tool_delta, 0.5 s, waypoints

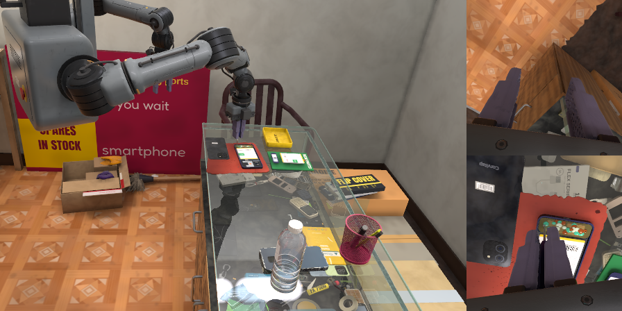R 83 704 1379, 0 100 0, 86 0 51, 9. L -234 662 1649, 0 100 0, 83 0 56, 50. Base. Camera 1723, 5 50 87, 100 -9 0

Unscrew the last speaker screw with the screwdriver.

R499500495500500550491 L500500500 B500500500
